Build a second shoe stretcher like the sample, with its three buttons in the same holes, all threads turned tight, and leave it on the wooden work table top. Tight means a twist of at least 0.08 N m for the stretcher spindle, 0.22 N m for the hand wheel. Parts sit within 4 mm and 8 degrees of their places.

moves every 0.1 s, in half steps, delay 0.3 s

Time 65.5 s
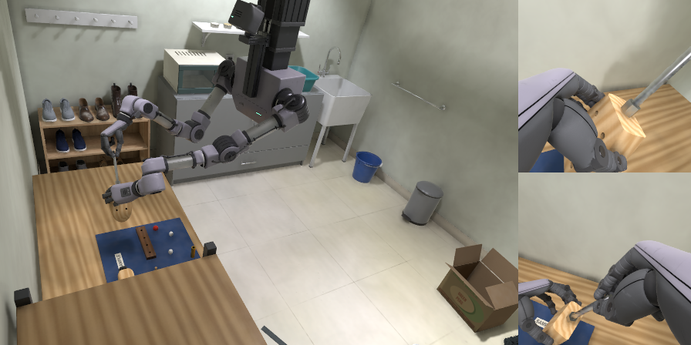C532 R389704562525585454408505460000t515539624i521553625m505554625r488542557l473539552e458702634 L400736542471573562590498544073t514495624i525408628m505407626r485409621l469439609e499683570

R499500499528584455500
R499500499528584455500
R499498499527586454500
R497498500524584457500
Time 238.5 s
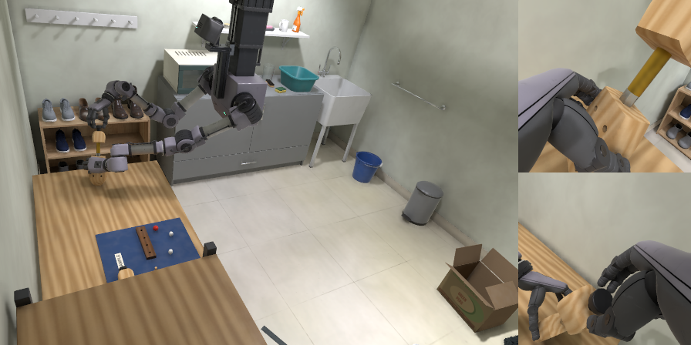C532 R338726655507591459460465415041t515519624i523575626m505575625r489540566l473538559e407729721 L342771634476569569597515518075t516499625i525409626m505409625r485408621l466425612e449717632

R499500502493414537500
R499498502494420536500
R502498501495448522500
hold
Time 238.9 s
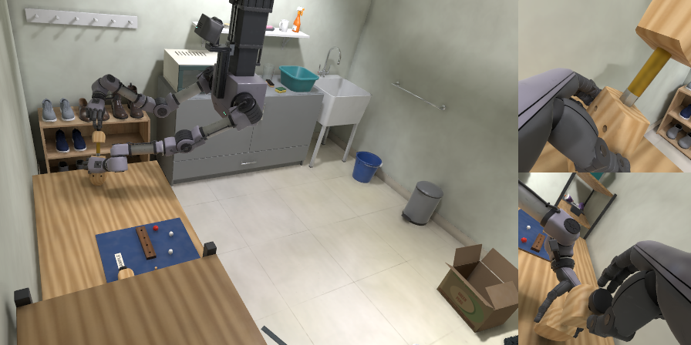C532 R338726655507591459532459415041t515519624i523575626m505575625r489540566l473538559e395712720 L342771634476569569597515518075t516499624i525409626m505409625r485408621l466425612e449717632

hold
R503500499502500501500
R501500498
hold
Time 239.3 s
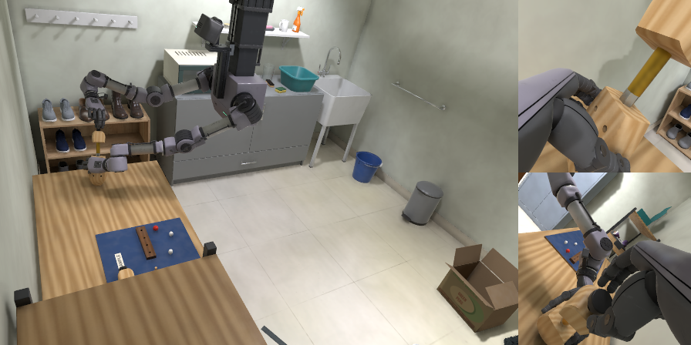C532 R338726655508591458561463431041t515519624i523575626m505575625r489540566l473538559e391702717 L342771634476569569597515518075t516499624i525409626m505409625r485408621l466425612e449717632

Rt500501500i500497500m500498500
Rt500505500i499493500m500495500
R500500500498502499500m500495500
R500500500499504497500t500505500i499493499m500495500
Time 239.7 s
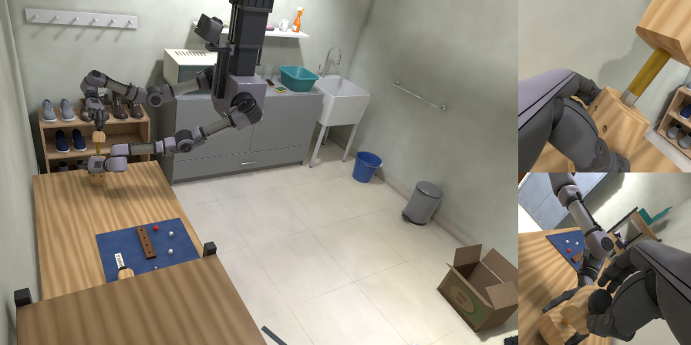C532 R339726655508591459562463430040t515519624i523574626m505574625r489540566l473538559e391702716 L342771634477569569597515518075t516499624i525409626m505409625r485408621l466425612e449717632

Rt500504500i499493499m500495500
R500500500500502500500t500499500i500498500m500495500
R500500500501506498500m500495500
R500500500502526488500t500506499i500497499m500498499
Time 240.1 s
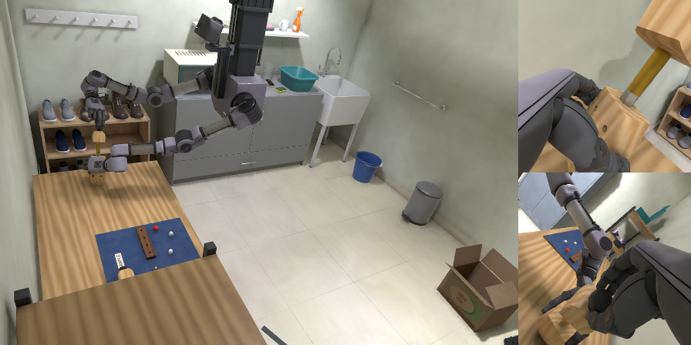C532 R338726655508591458560462429029t515523625i522567626m505568625r489540566l473538559e391703717 L342771634477569569597515518075t516499625i525409626m505409625r485408621l466425612e449717632

R500500500503546479500t502520495i499491497m500494497r500500498l500500498
R500502500504558472500t503529491i499486495m500490495r500500497
R500502500504560472500t504530490i499485495m500488495l500500497
R500500500504560472500i499484495r500500497
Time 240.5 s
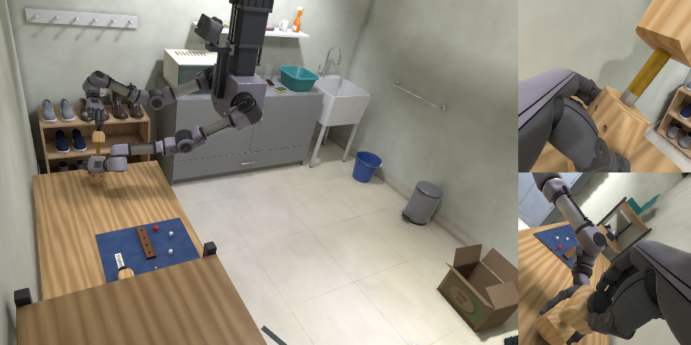C532 R338726655508591459542459419027t514524624i522566625m505566625r489540565l473538559e394711720 L342771634477569569597515518075t516499624i525409626m505409625r485408621l466425612e449716632

R500500500504560472500m500488495r500500497l500500498
R501500498506560473500t505531489i499483494m500486494l500500498
R501500498507560472500t505533488i498482494m500485494r500500497l500500498
R499500497505562471500l500501498
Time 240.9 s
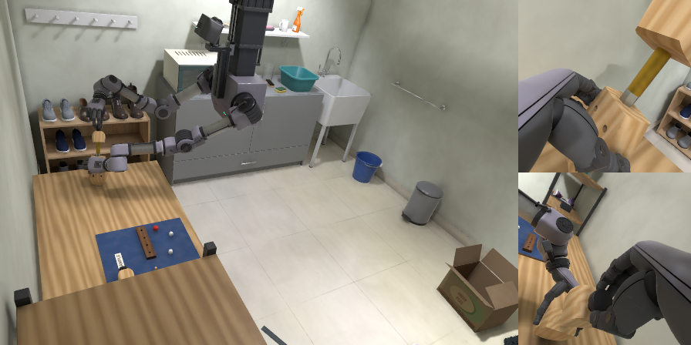C532 R338726655508590458492459409025t514525624i522566625m505565625r489540561l473538556e402725724 L342771634477569569597515518075t516499625i525409626m505409625r485408621l466425612e449716632

R498500499504560472500r500501497l500501498
R500500500506560473500
R500500500507562472500r500501498l500501498
R501500498507562472500
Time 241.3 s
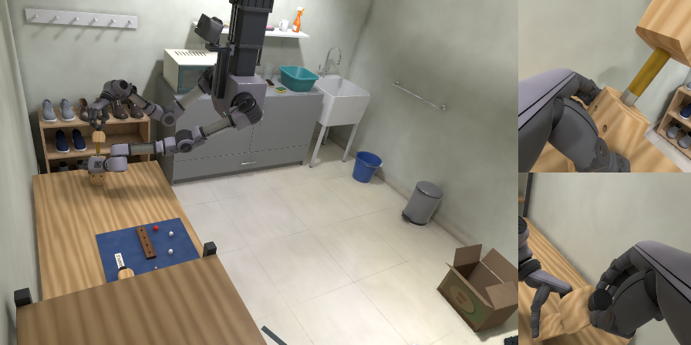C532 R338726655508590458445469422025t514526624i522566625m505565625r488540558l473539553e411732719 L342771634477569569597515518075t516499625i525409626m505409625r485408621l466425612e449716632

R500500500506560473500
R500500500506560473500t506532488r500502499l500501499
R498500499507560472500
R499500497507560472500
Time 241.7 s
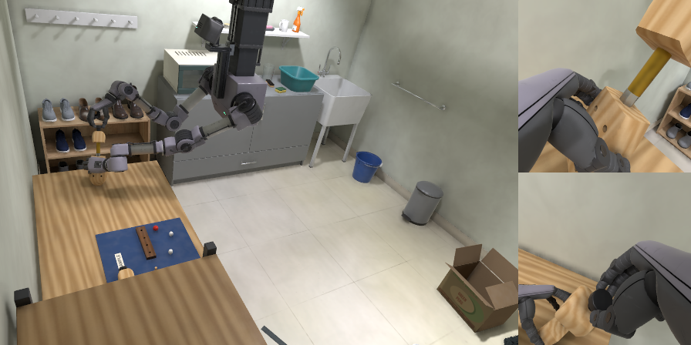C532 R338726655508590458411487456025t514526624i522566625m505565625r488541556l472540552e419732708 L342771634477569569597515518075t516499624i525409626m505409625r485408621l466425612e449716632

R501500498507560472500
R500500500507560472500
R500500500507560472500
R500500500507560472500t504530489m500487494
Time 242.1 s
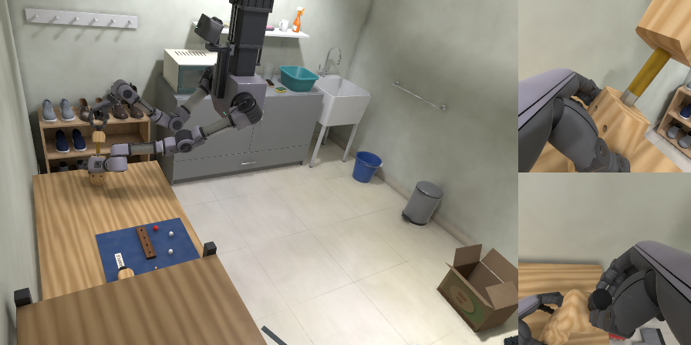C532 R338726655508590458400509500025t515526624i522566625m505565625r488543556l472541551e422727697 L342771634477569569597515518075t516499624i525409626m505409625r485408621l466425612e449716632

R500500500507562472500t504524492i499485495m500489495
R500500500506560473500i499486496m500490496
R500500500506560473500t504523493
R500500500507560472500
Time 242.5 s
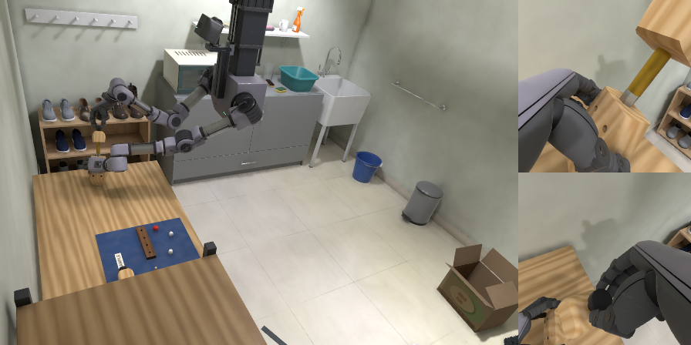C532 R338726655508590458415528545025t515525624i522566625m505565625r488543556l472541551e419719691 L342771634477569569597515518075t516499624i525409626m505409625r485408621l466425612e449717632

R500500500506558473500t503523493
R500500500503536483500
R500500500501512494500
Rt504525492i499485495
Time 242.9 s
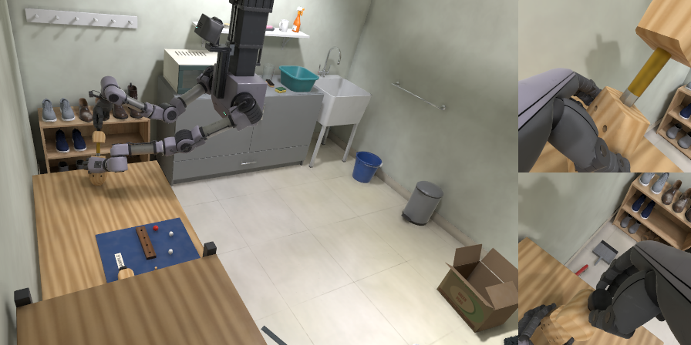C532 R338726655508591458451540577025t515525624i522566625m505565625r488543556l472541551e413708688 L342771634477569569597515518075t516499624i525409626m505409625r485408621l466425612e449716632

Rt505528491i499484495m500488495
Rt504524493i499486496m500489496
Rt501509498i500495499m500496499
R500500500499498502500t500499500i500501500m500501500
hold
R501500498500498500500t500499500i500501500m500501500
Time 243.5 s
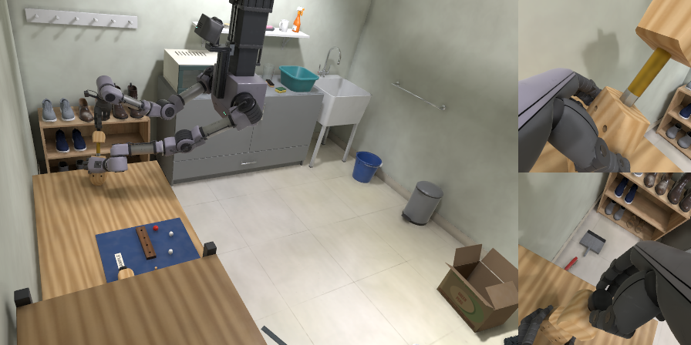C532 R338726655508591458456541580025t514525624i522566625m505565625r488543556l472541551e412706688 L342771634477569569597515518075t516499624i525409626m505409625r485408621l466425612e449716632

R501500498500498500500i500501500m500501500
R500500500500492504500t500498500i500503500m500503500
R500502500497462519500t500495500i501507500m500507500r500499502l500499502
R501502498493426533500m500507500r500499505l500499504
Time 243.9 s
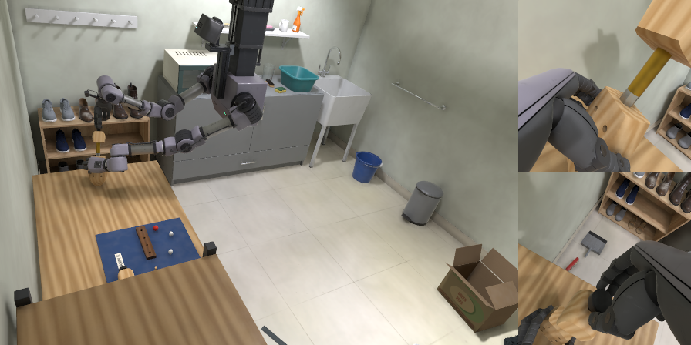C532 R338726655508591458455540579030t514523624i522568626m505567625r488543556l472541551e412707688 L342771634477569569597515518075t516499624i525409626m505409625r485408621l466425612e449717632

R503502499493410542500t501498500i500504500m500504500r500499505l500499504
R500500500491404545500r500499505l500499505
R500500500492404544500r500499505l500499504
R500500500492406544500r500499504l500499503
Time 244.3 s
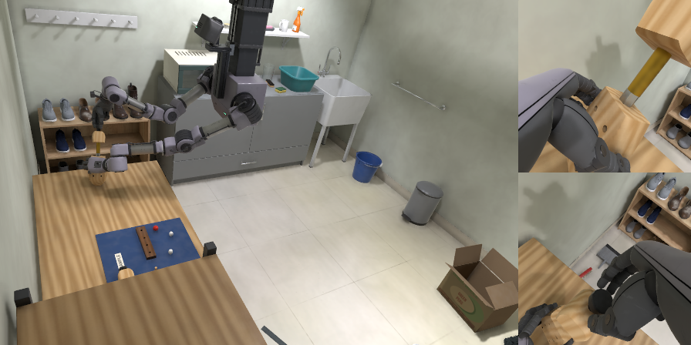C532 R338726655508590458422532554040t514518624i523574626m505574625r488542559l472540554e419718691 L342771634477569569597515518075t516499624i525409626m505409625r485408621l466425612e449717632

R500500500492406544500r500499503l500499502
R500500500492404544500r500499502
R500500500492404544500
R502500501490406543500
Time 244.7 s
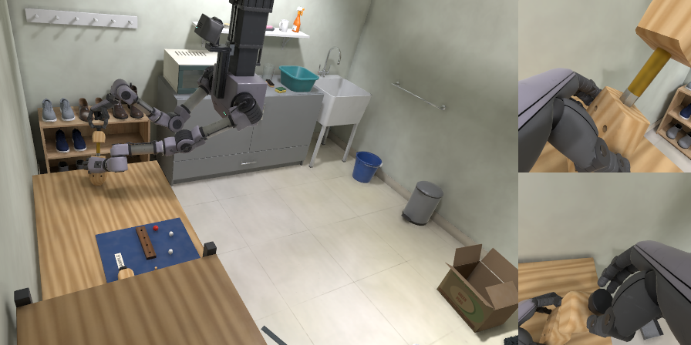C532 R338726655508591459401502485040t515519624i523575626m505574625r489541564l473538558e421730702 L342771634477569569597515518075t516499624i525409626m505409625r485408621l466425612e449717632

R502500501490402543500
R499498502489408540500
R499498502493440526500
R500500500496476507500
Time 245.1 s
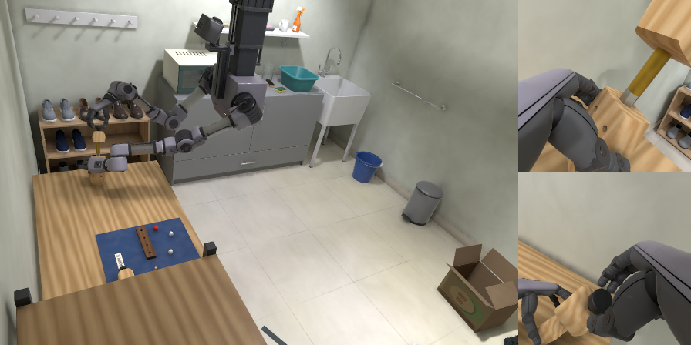C532 R338727655507591459440471425040t515519624i523575626m505574625r489540566l473538559e411731718 L342771634476569569597515518075t516499625i525409626m505409625r485408621l466425612e449717632

hold
R500500500500500500500
R499500502
Rt500501500i500497500m500498500
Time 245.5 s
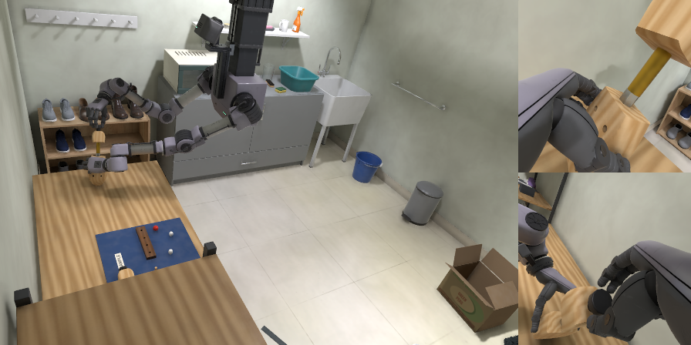C532 R338726654508591458476461411040t515519624i523575626m505574625r489540566l473538559e405728723 L342771634476569569597515518075t516499624i525409626m505409625r485408621l466425612e449717632

Rt500505500i499494500m500495500
R500500500501502498500i499494500m500495500
Rt500505500i499494500m500495500
R502500501499502497500t500504500i499493500m500495500
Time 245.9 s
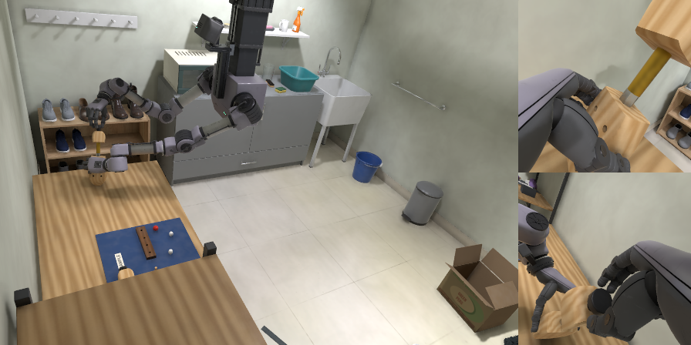C532 R338726655507591458476461411039t515519624i523573626m505573625r489540566l473538559e405728723 L342771634477569569597515518075t516499624i525409626m505409625r485408621l466425612e449717632

R502500501499504497500t500499500i500498500m500495500
R500500500501504498500i500499499m500494500
R501500498501514494500t501513497i499492498m500495498r500500499
R500500500502526488500t502527493i499486496m500491496r500500497l500500498
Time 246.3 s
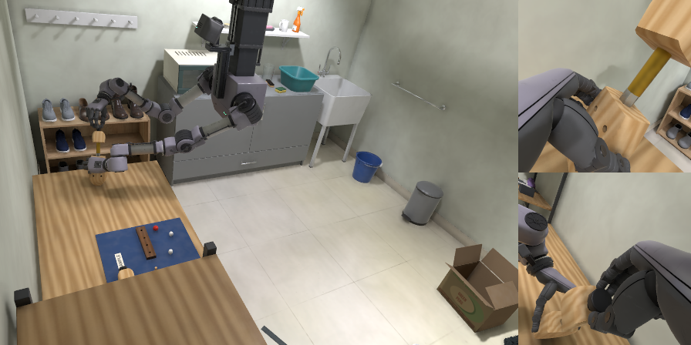C532 R338726655508590458474461411029t515523625i522567626m505567626r489540566l473538559e406728723 L342771634477569569597515518075t516499624i525409626m505409625r485408621l466425612e449717632

R500500500503532486500t503530491i499485496m500490495
R500500500503532486500t504526492i499487496r500500497l500500497
R500500500503532486500t506527491i499485495m500488494r500500497
R501500498503534486500t507530490i499484495m500486494l500500498
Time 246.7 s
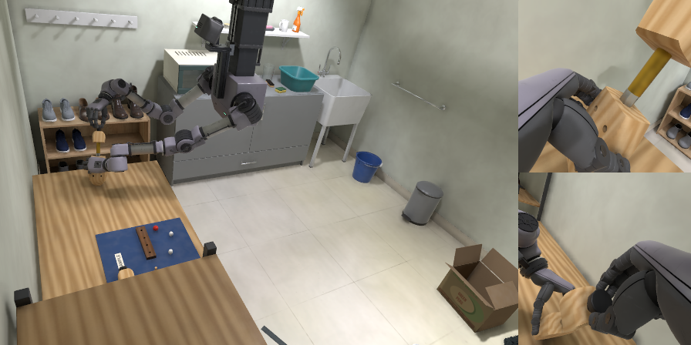C532 R338726655508591458460465416026t513524624i522566626m505566626r489540564l473538558e409730721 L342771634477569569597515518075t516499624i525409626m505409625r485408621l466425612e449716632

R500500500503534486500t508533488i499482494m500485493r500500497l500500498
R500500500504532484500t508534487m500484493r500501497l500500498
R500500500503532486500l500501498
R500500500503532486500t509533487r500501497l500501498
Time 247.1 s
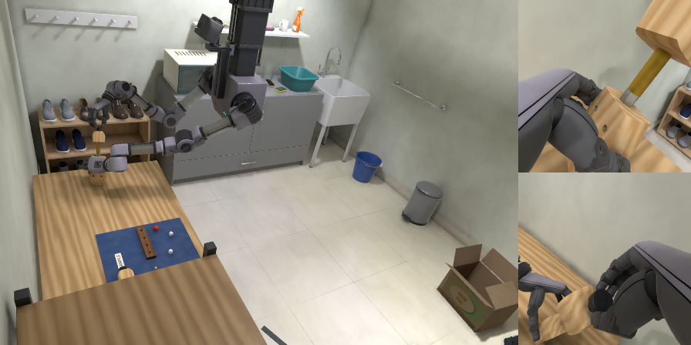C532 R338726655508591458436472428026t512525624i522565626m505566625r489540561l473538555e414733716 L342771634477569569597515518075t516499624i525409626m505409625r485408621l466425612e449716632

R501500498502524488500
R499500497502516492500
R500500500503512495500i498481494r500501499l500501498
R500500500502512497500
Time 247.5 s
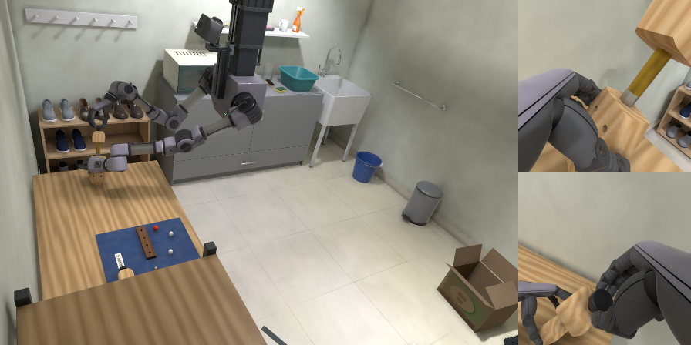C532 R338726655508590458419482444025t512525624i522565626m505566625r488541557l473539553e417733711 L342771634477569569597515518075t516499624i525409626m505409625r485408621l466425612e448716632

R500500500499498502500 L500500500500500500500
hold
hold
R501500498
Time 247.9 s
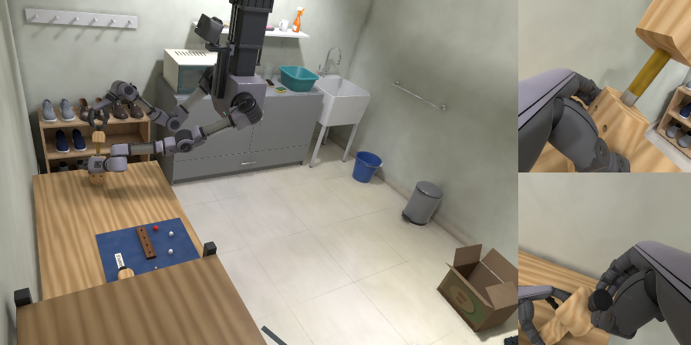C532 R338726655508591458414485451025t512525624i522565626m505566625r488542556l472540551e418732709 L342771634477569569597515518075t516499624i525409626m505409625r485408621l466425612e448716632

Rt509533487i498481493r500501500l500501500
R500500500501502498500
R500500500501510494500
R501500498502518492500
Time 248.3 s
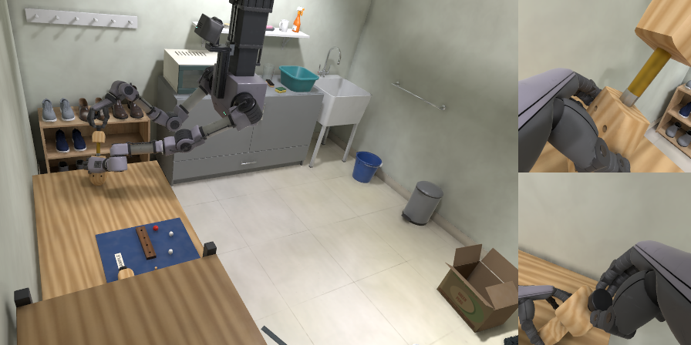C532 R338726655508590458416483448025t514525624i522566626m505566625r488543556l472540551e418733710 L342771634478569569597514517075t516499624i525409626m505409625r485408621l466425612e448716632

R501500498502520492500
R500502500503520490500
R500502500501520489500
R500500500501520489500
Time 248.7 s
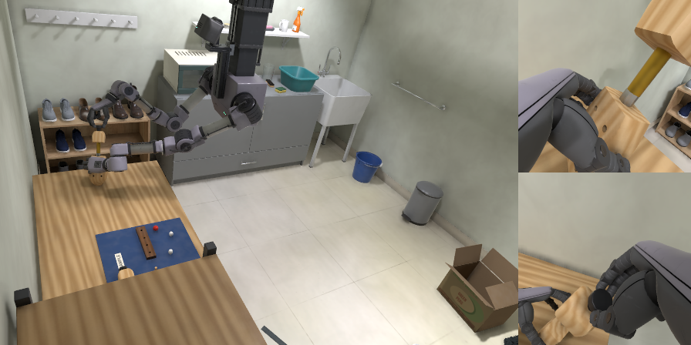C532 R338726655508590458410488457025t514525624i522566626m505566625r488543556l472541551e419732707 L342771634478569569597514517075t516499624i525409626m505409625r485408621l466425612e448716632

R500500500503522490500
R499500497502520492500
R501500498501514494500
R500500500502510497500t511533487
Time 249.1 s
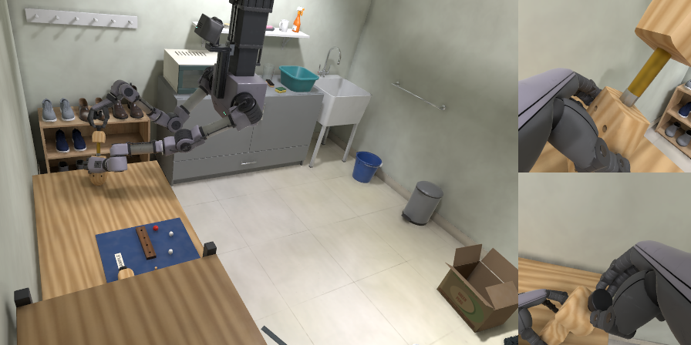C532 R338726655508590458404495471025t513525624i522565626m505566625r488543556l472541551e420731704 L342771634478569569597514517075t516499624i525409626m505409625r485408621l466425612e448716632

R500500500502508497500
R500500500500508496500
R500500500500508496500
R500500500502508497500
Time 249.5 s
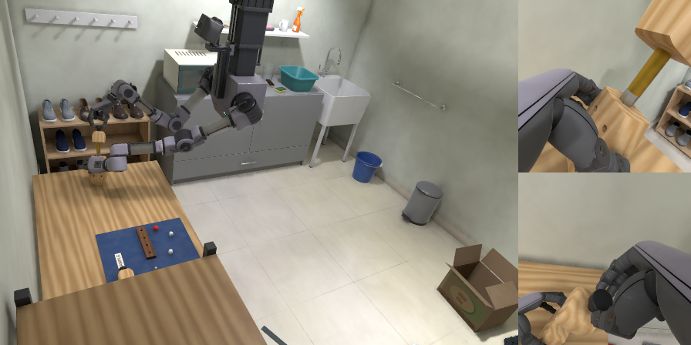C532 R338726655508590458402499478025t513525624i522565626m505566625r488543556l472541551e421730702 L342771634478569569598514517075t516499624i525409626m505409625r485408621l466425612e448716632

R498500499502508497500
R498500499500508496500
R500500500499498502500t512534487 L500500500500500500500
hold
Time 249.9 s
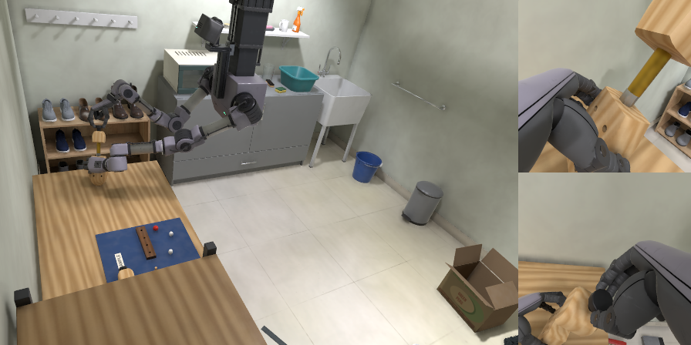C532 R338726655508590458401501483025t513525624i522565625m505566625r488543556l472541551e421729701 L342771634478569569598514517075t516499624i525409626m505409625r485408621l466425612e448715632

hold
hold
hold
R500500500502506497500
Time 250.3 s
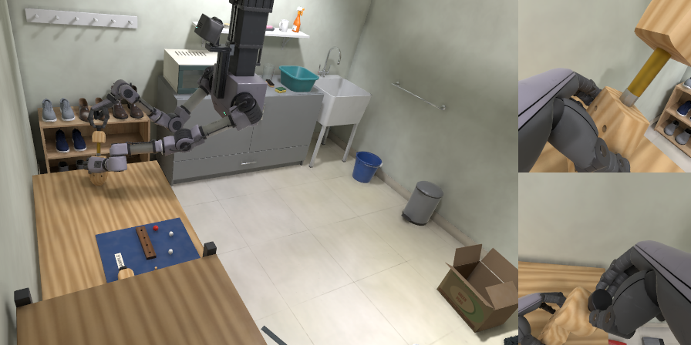C532 R338726655508590458402500481025t515525624i522565625m505565625r488543556l472541551e421730701 L343771634479569569598513516075t516499624i525409626m505409625r485408621l466425612e448715631

R500500500501512494500
R501500498501514494500
R500500500501514494500
R500500500501516494500
R500500500501514494500
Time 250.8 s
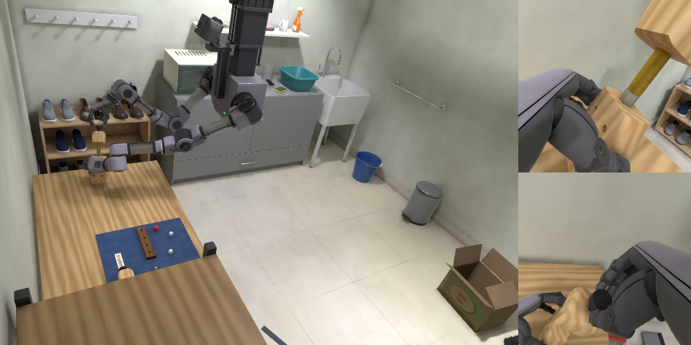C532 R338726655508590458401503487025t515525624i522565625m505566625r488543556l472541551e421729700 L343771634479569569598513516075t516499624i525409626m505409625r485408621l466425612e448715631

hold
R500500500501504498500
R500500500500500500500 L500500500500500500500
hold
